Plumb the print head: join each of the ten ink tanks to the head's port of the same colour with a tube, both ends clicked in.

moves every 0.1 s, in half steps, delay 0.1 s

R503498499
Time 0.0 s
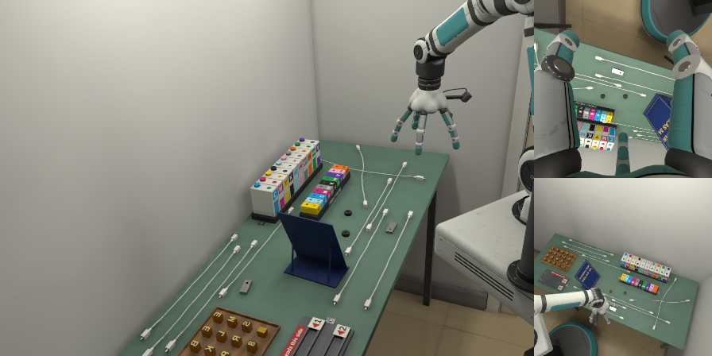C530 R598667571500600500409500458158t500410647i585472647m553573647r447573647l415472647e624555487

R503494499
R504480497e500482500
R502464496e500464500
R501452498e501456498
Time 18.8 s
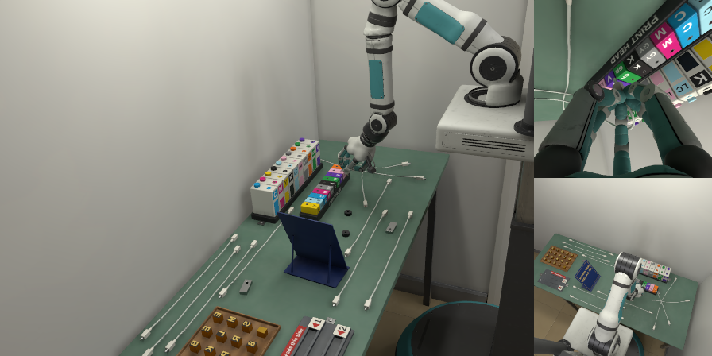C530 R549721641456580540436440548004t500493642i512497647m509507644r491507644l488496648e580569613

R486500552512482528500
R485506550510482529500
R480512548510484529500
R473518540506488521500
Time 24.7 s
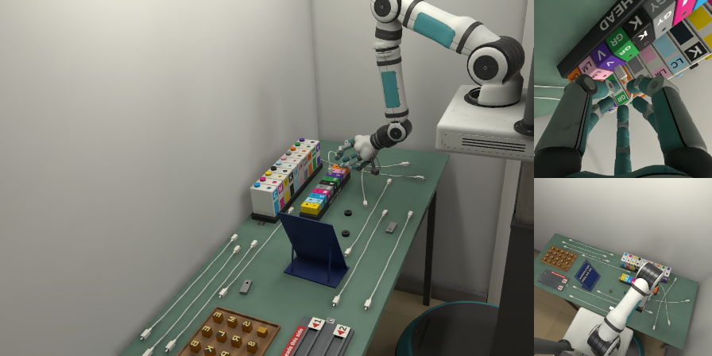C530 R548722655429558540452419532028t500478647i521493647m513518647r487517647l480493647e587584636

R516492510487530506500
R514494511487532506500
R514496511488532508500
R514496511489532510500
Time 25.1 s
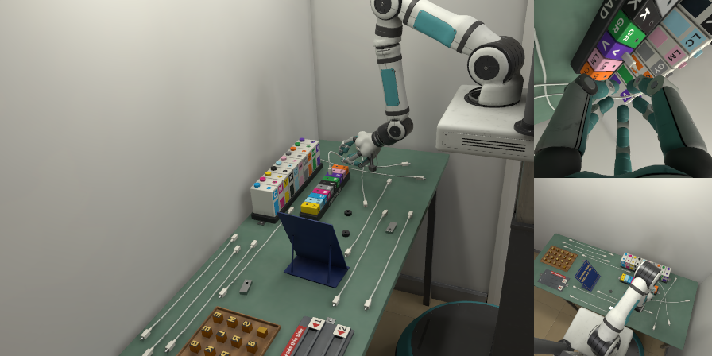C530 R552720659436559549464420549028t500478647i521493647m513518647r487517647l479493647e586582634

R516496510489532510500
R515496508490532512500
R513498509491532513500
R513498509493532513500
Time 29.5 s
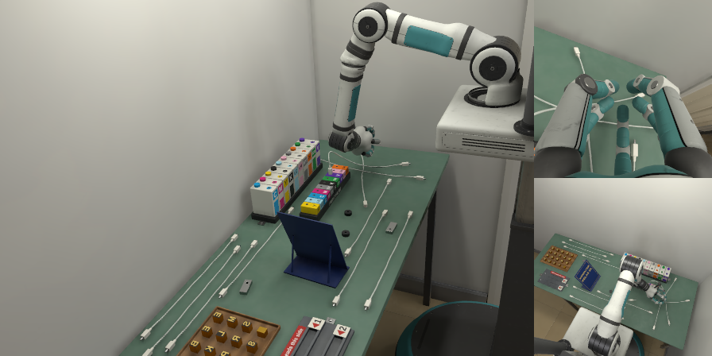C530 R577717678553542574558546433028t500478647i521493647m513518647r487517647l479493647e570593618

R509496509510528520500
R510498506510526520500
R510498506510526520500
R509498509510528520500
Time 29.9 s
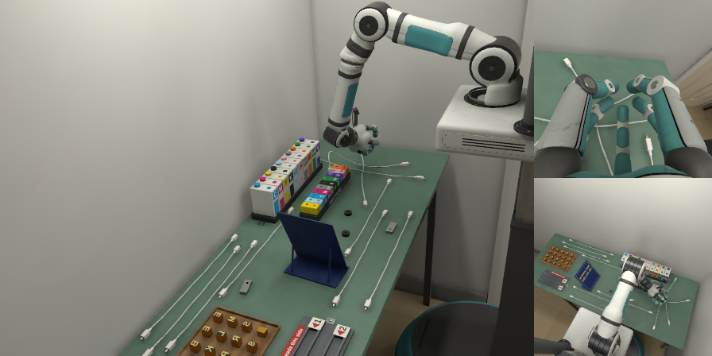C530 R578717680561545565535558427028t500478647i521493647m513518647r487517647l479493647e571593621

R509498509510528520500
R508498507511528517500
R508496507511530517500
R511498508511530517500
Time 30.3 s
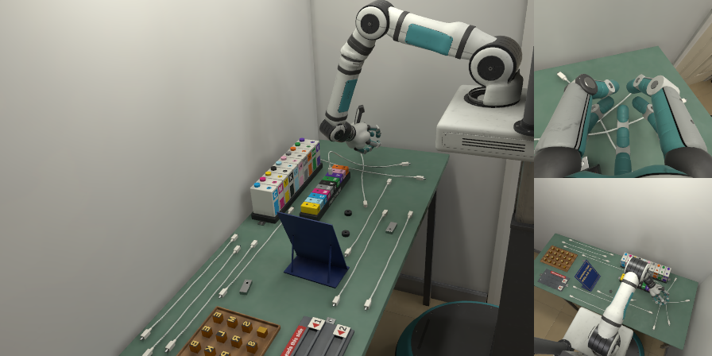C530 R580717681567550555510568427028t500478647i521493647m513518647r487517647l479493647e573593624

R511498508511528517500
R511498508511528517500
R508498507510530515500
R511498508510530515500
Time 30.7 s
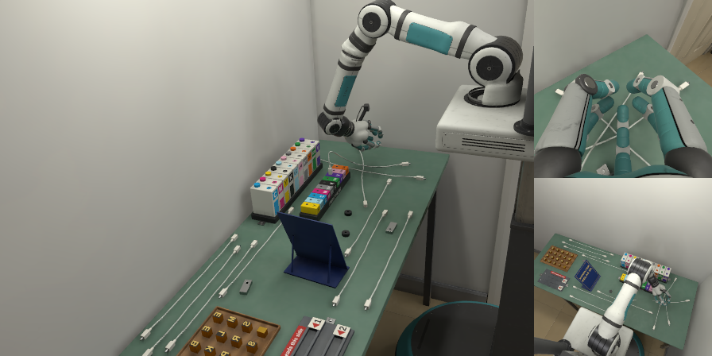C530 R582717682571554545488573432028t500478647i521493647m513518647r487517647l479493647e576592628

R509498509510530515500
R511498508510530515500
R511500508510530515500
R511498508509530513500
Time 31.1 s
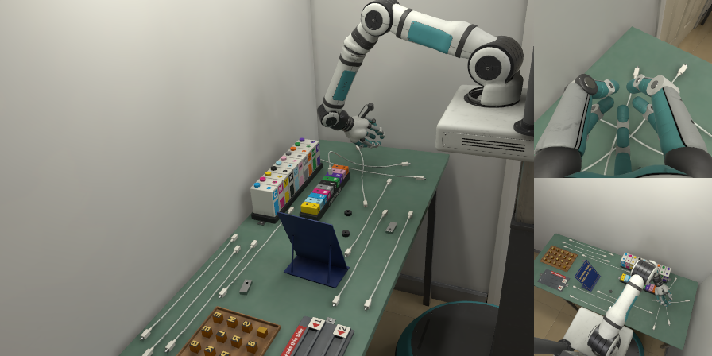C530 R584717684574560531462575446028t500478647i521493647m513518647r487517647l479493647e579592631

R510498506509530513500
R510500506511532513500
R513500507510532511500
R513500507508532512500
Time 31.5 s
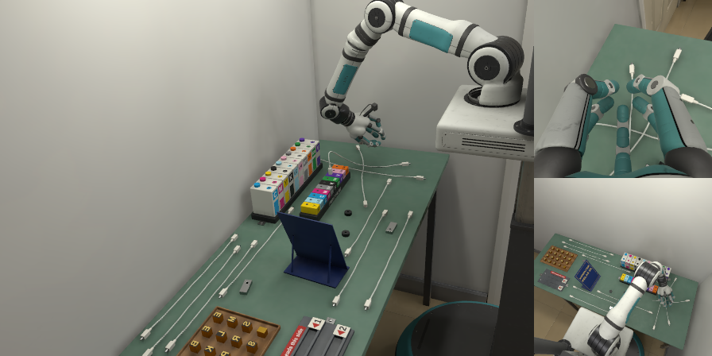C530 R585717685573566519443574463028t500478647i521493647m513518647r487517647l479493647e582592635

R513500507508532512500
R511500508508532512500
R511502508508532512500
R513502507509532509500
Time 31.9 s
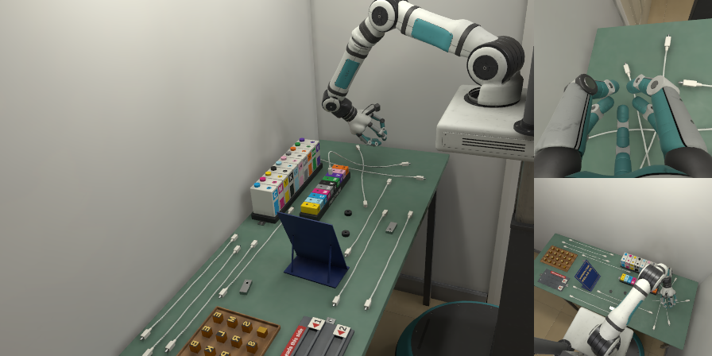C530 R587718687571570507432571481028t500478647i521493647m513518647r487517647l479493647e586592639

R513502507509532509500
R514504506507534510500
R519514506505526506500
R527530509504514503500
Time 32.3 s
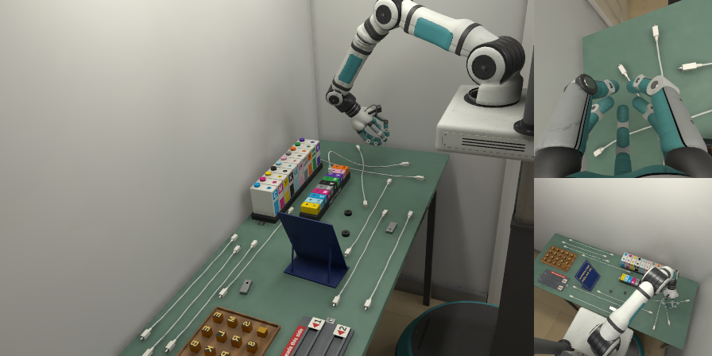C530 R590719688564576493424565507028t500478647i521493647m513518647r487517647l479493647e591592643

R523530506501506502500
R514514502
R504502500
hold
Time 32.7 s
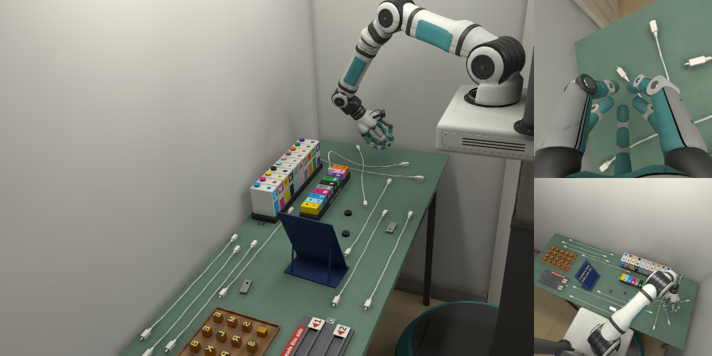C530 R594725690563577489424564513028t500478647i521493647m513518647r487517647l479493647e593596647

hold
R521522496500494500500
R542546495500488500500
R551556495500486500500
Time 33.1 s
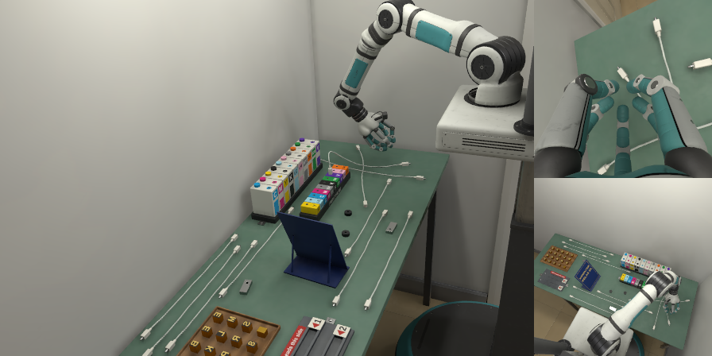C530 R597728689563577491424564510028t500478647i521493647m513518647r487517647l479493647e593596647

R551556495501486502500
R549556495501486502500
R546554495500488500500
R531550495
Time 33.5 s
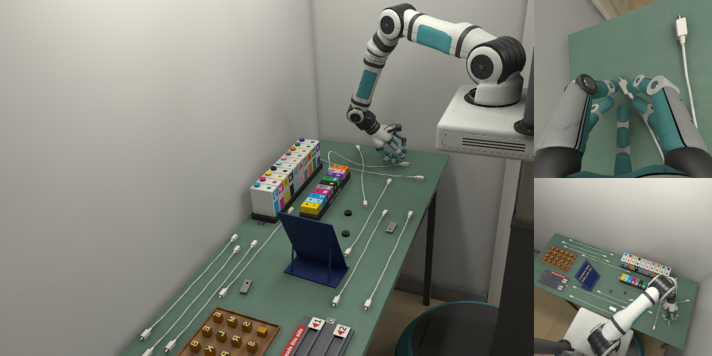C530 R608741689563577497423564502028t500478647i521493647m513518647r487517647l479493647e595602650

R514546497502498499500
R504536500
R505532497r498505502
R507528496m502510505r497510505
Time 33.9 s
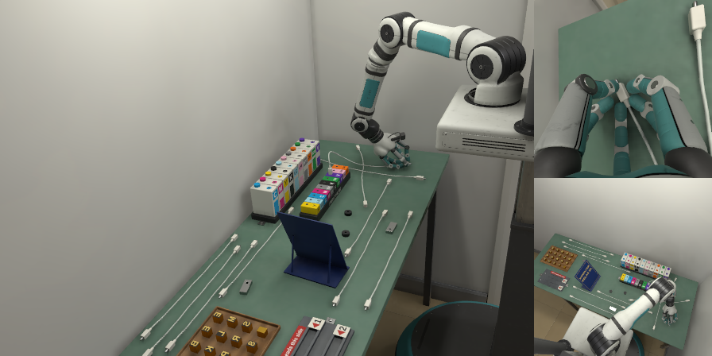C530 R610749689564577499423564501017t500478647i521493647m512507642r489508642l479493647e596609652

R512524496t500502500i498501500m500511506r499510506l502501500
R512522496499500498500t500505500i495502500m498509506r502508506l505502500
R513522496t500505500m497508505r502507505l505502500
Rt500501500i494502499m496508505r503507505l506502499
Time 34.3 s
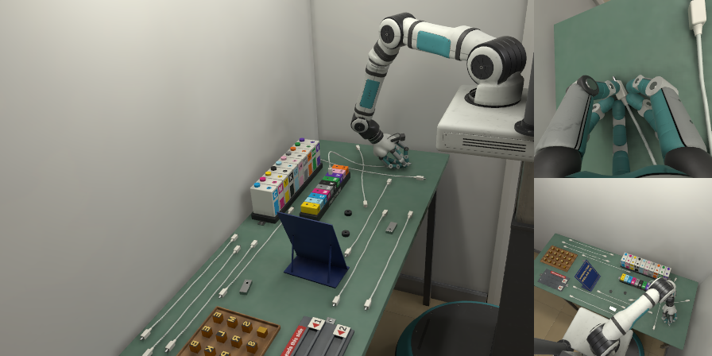C530 R609750689562578499422562501012t500479647i520493648m512503642r490503642l481494648e596609652

Ri493503499m499512505r499511505l507503499
Ri493504499l507503499
Ri492505499l507504499
Rt500501499i491505498l508505498
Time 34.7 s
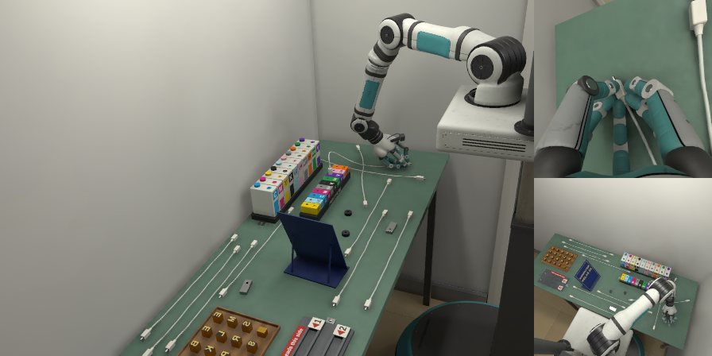C530 R609750689563578499422563501011t500479648i517492649m510503642r491503642l484493649e595610652

Ri491506498l509505498
Ri489507498l510506499
Ri492506499l511507500
Rt500503498i491507494m498508503r501507503l512508496
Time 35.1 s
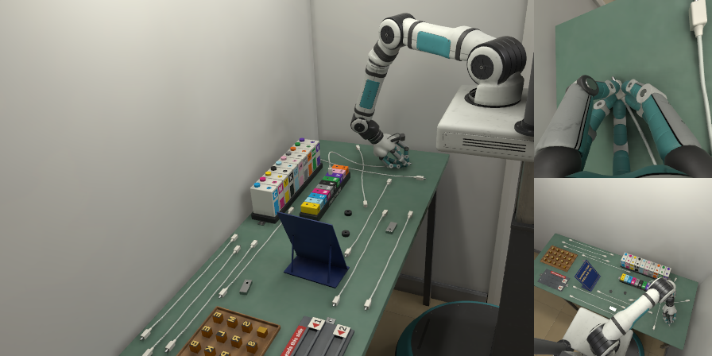C530 R610749689563578499422563501011t500479647i513492651m510504642r491504642l488492651e596610652

Rt500509496i483510488m493501499r506500499l516510488
Rt500513494i476512483m489496495r509495495l522512482
Rt500513494i473513481m488494493r510493493l525514479
Rt500512494l524513481
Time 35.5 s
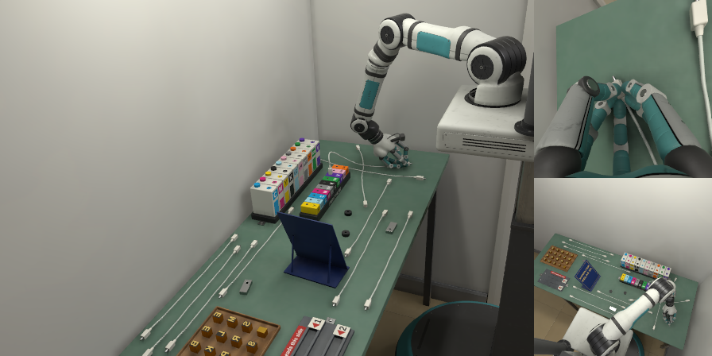C530 R610749689563577499423563501008t500483645i513492650m510503642r492503642l489492650e595610652

R511518495t500508496i479511486m492499497r507498497l518511487
R511508495t500503499i486509492m495504501r503503501l512509492
R511492495
R511468495t500503499i485508491m495502500r504501500l514508491
R508444498t500503499i483507490m494499498r506498498l516507490
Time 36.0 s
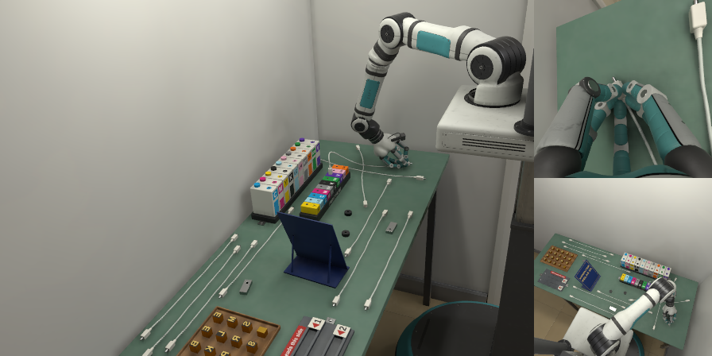C530 R610749689563577499423563501008t500485644i513495650m509506643r491506643l488494650e596609652

R502432499t500503498i482506489m493496496r507496496l517506489
R501438497t500504498i480506488r508494495l519507488
R499462498t500504498i479507488m492494495r508493495l520507488
Rt500504498i478507487m491493495r509493494l521507487
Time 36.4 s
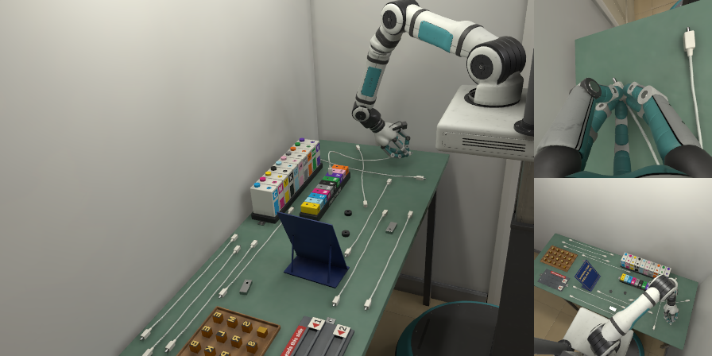C530 R611736688563577499423563501008t500487643i513496650m509507644r492507644l489496649e597597650

Rt500505498i477507486m491492494r509492494l522508486
R502500499t500505497i476508484m490491492r510491492l523508484
Rt500506497i475508483m489490491r511490491l525509483
R502498499t500506497i473509482r512489491l526509483
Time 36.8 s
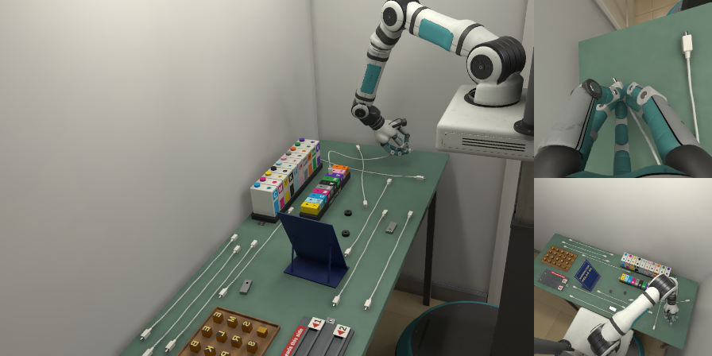C530 R611735688564577499423564501006t500489643i512496650m509507644r492507644l489496649e597596650

Rr512489490l526509482
R495486498500498500500
R483466493500496500500m488489491l527509483
R478458491496488497500
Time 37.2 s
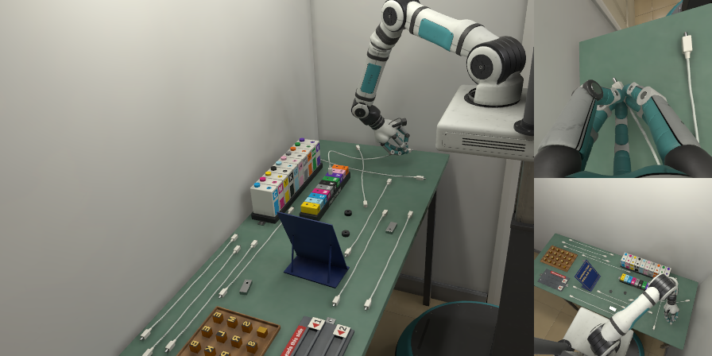C530 R610733689564577499423564501005t500491642i512496650m509507644r492507644l489496649e597595649

R479468490492476497500
R482476491491468496500
R483478493490466494500
R483480493490468494500
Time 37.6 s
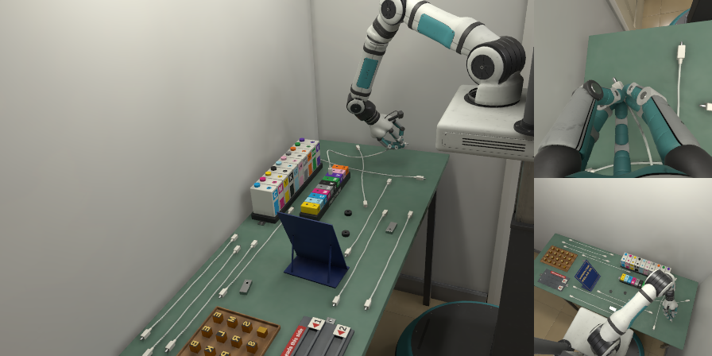C530 R606726687565576506425565485004t500491642i512496650m509507644r492507644l489496650e594588645

R484480495490468494500
R486480494490468494500
R485480492490468494500
R485480492490468494500
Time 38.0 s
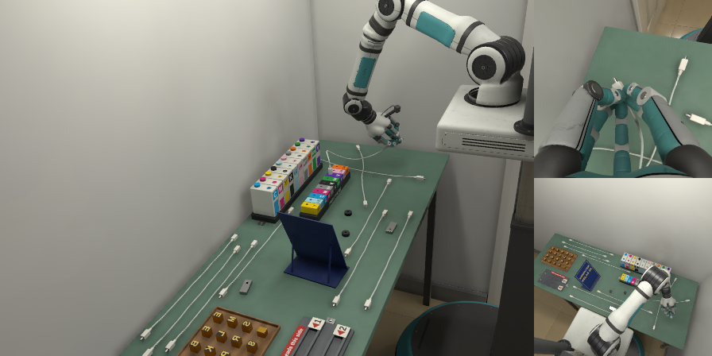C530 R602722686565574517435566462004t500492642i512496650m509507644r492507644l489496650e591585640

R486482494489466492500
R486482494489468492500
R484482495489468492500
R486482494491468491500
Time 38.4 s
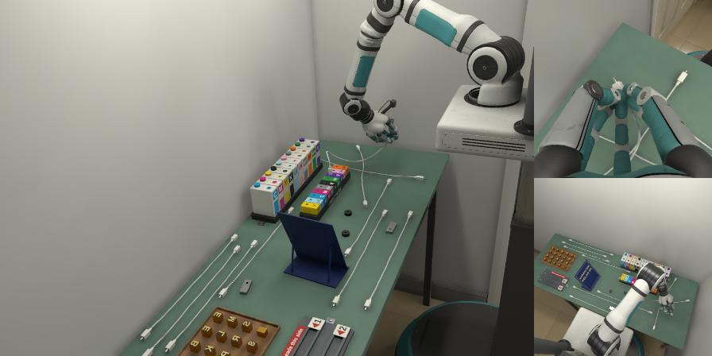C530 R598718685564572527451566442004t500492642i512496650m509507644r492507644l489496650e589581636

R486482494491468491500
R487482493490468489500
R487482493490468489500
R486482494490468489500
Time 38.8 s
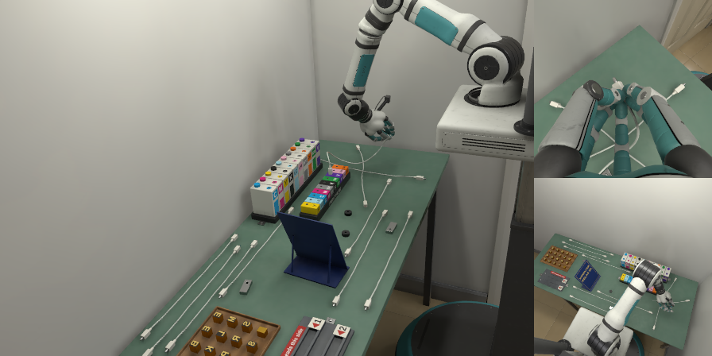C530 R594714684561570538473563428004t500492642i512496650m509507644r492507644l489496650e587577632

R487484496490468489500
R488484495490470489500
R488482495490470489500
R487484496490468489500
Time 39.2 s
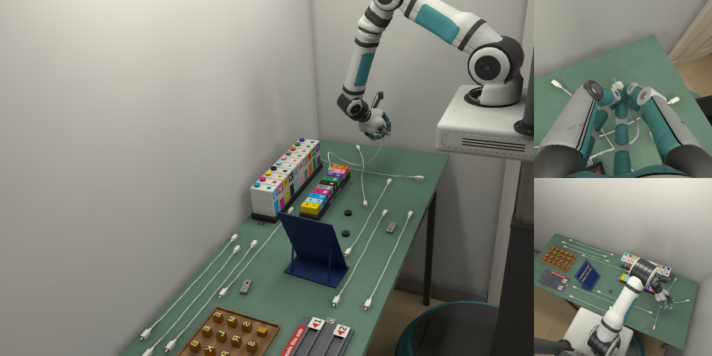C530 R591710683556568547497559419004t500492642i512496650m509507644r492507644l489496650e586574628

R486484494491468487500
R487484493491470487500
R488484495491470487500
R487482496492468488500
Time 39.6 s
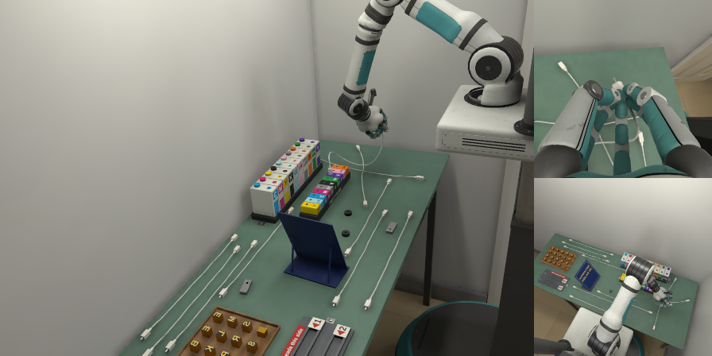C530 R587707682551567555522551417004t500492642i512496650m509507644r492507644l489496650e586571624

R488482495492468488500
R488484495493470486500
R487484496493470486500
R487484496493470486500
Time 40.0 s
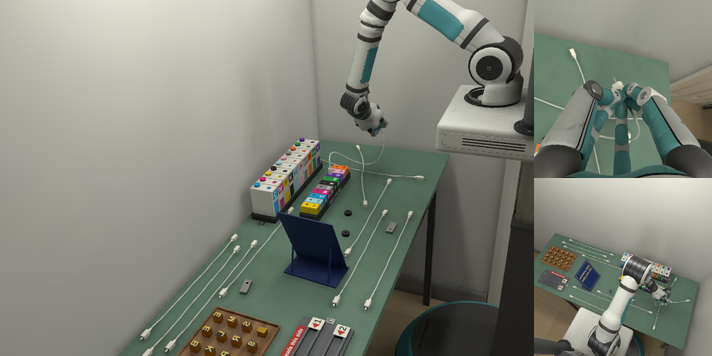C530 R584703681543565562547543423004t500492642i512496650m509507644r492507644l489496650e586567621

R488484495492470484500
R488482495494470483500
R488484495495468485500
R487484496495468485500
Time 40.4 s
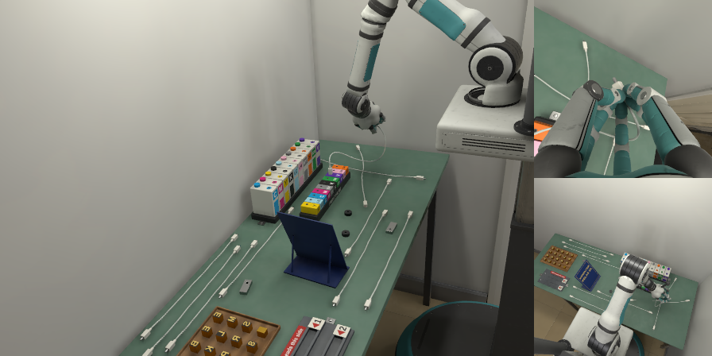C530 R580700681536564568568531434004t500492642i512496650m509507644r492507644l489496650e587564618

R487482497495470485500
R487484497495470485500
R487484496496470484500
R487486496496470484500
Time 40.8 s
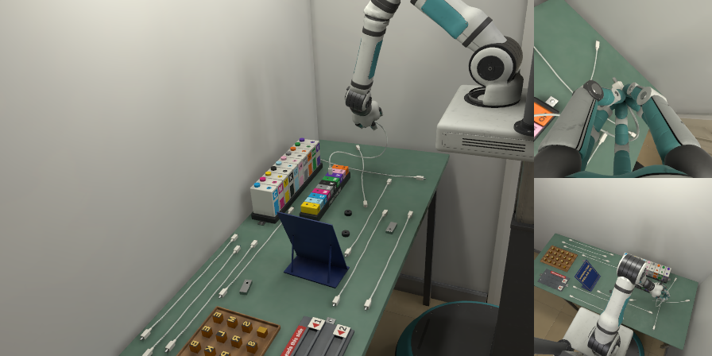C530 R576696680526563573585520452004t500492642i512496650m509507644r492507644l489496650e589561615

R485486496496470484500
R485484496495470482500
R483484497498470483500
R484486499498470483500
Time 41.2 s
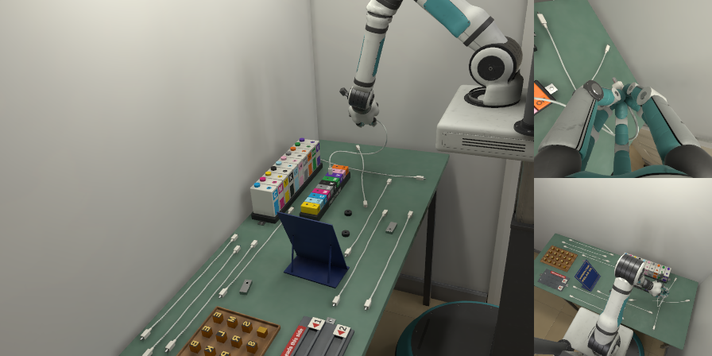C530 R573694679518563576595508470004t500492642i512496650m509507644r492507644l489496650e590558613

R486486498498470483500
R483486497500470482500
R483488497500470482500
R482490500500470482500
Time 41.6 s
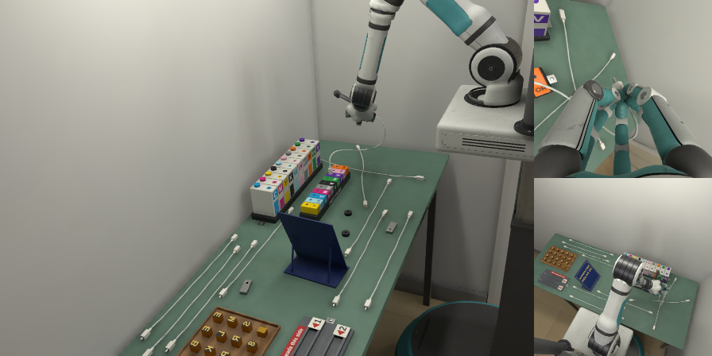C530 R568690679508561578600492496004t500492642i512496650m509507644r492507644l489496650e592556611

R482490500500470482500
R482490500502470481500
R480490501503472483500
R479492502503472483500
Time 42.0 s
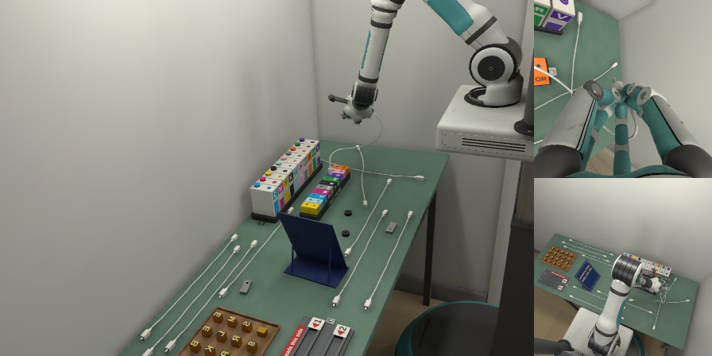C530 R563688678498561579596478519004t500492642i512496650m509507644r492507644l489496650e593554610

R479494502504470480500
R479496502504470480500
R479498504504472482500
R479500504504472482500
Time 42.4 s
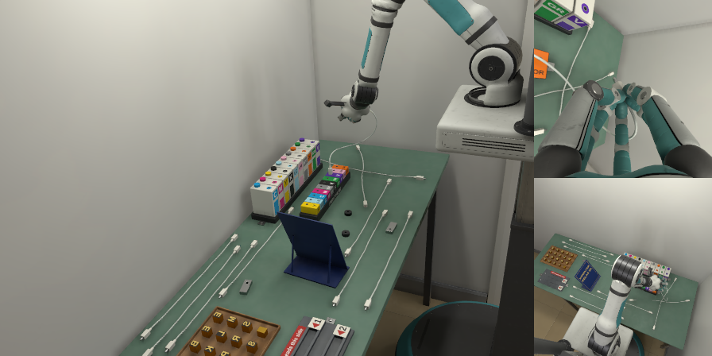C530 R557687679489560580585464539004t500492642i512496650m509507644r492507644l489496650e593554610

R478502505504472480500
R478504505504472480500
R479506506506472481500
R481508507506472481500
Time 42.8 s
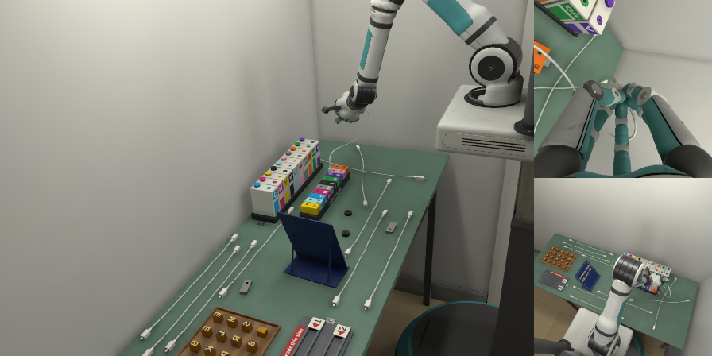C530 R551688680481559578568451554004t500492642i512496650m509507644r492507644l489496650e593555612

R481510507505472479500
R479512508507472479500
R480514510508472480500
R480514510506472481500
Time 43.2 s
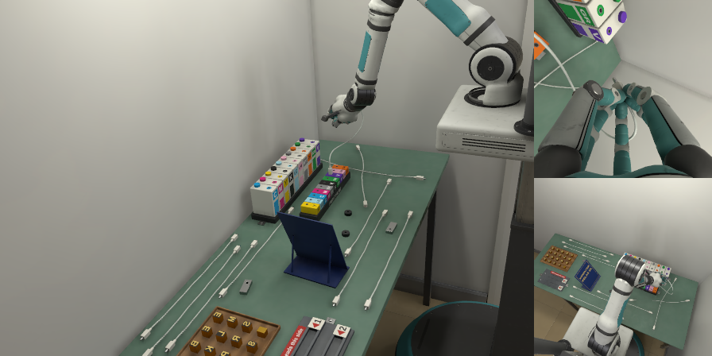C530 R546691681474559576546438563004t500492642i512496650m509507644r492507644l489496650e591558614

R482514509508472480500
R482514509508472480500
R481516512508472480500
R479516513511474481500
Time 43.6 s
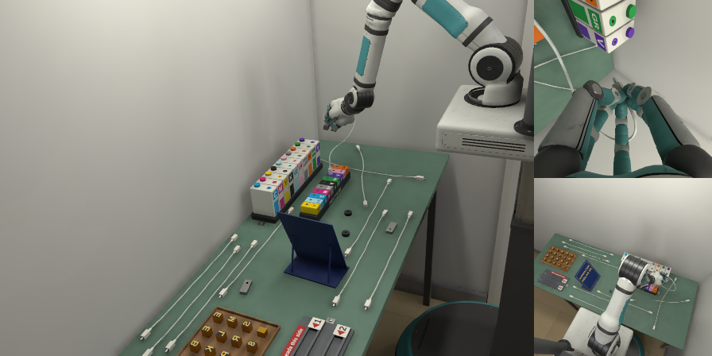C530 R541694683467559573522429567004t500492642i512496650m509507644r492507644l489496650e590561617

R479516513511474481500
R479516513511472481500
R479518513511472481500
R480520514511474481500
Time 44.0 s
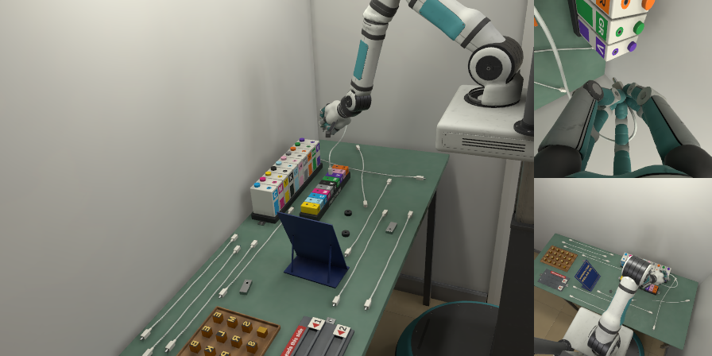C530 R536698686461559571496422563004t500492642i512496650m509507644r492507644l489496650e588565621

R479520517511474481500
R479520520512472483500
R479522520514472484500
R479524524512480487500
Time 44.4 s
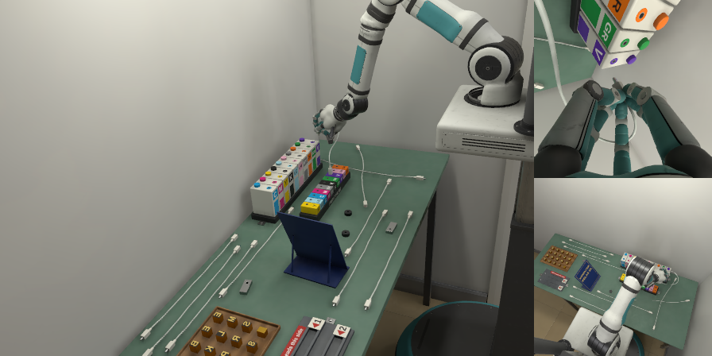C530 R530703690455559567473419552004t500492642i512496650m509507644r492507644l489496650e587571625

R476526528
R482522522
R494510510500500500500
hold
